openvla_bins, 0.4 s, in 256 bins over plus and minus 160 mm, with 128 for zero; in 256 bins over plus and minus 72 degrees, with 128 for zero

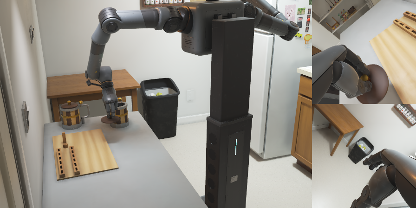R 537 -528 2165, 3 94 34, -49 -28 82, 96, tips 17 -13 122, 29 106 123, 6 107 125, -18 107 121. L -241 53 1715, 3 94 34, -39 -31 87, 13, tips 17 -32 123, 25 -60 125, 6 -63 125, -14 -42 56. Base. Camera 1603, -3 -94 -34

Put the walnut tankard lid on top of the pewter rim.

128 128 128 128 128 128 255 128 128 128 128 128 128 128 128 128 128 128 128 134 76 199 127 123 127 1 128 128 128 128 128 128 128 128 128 128 128 128 128 128 128
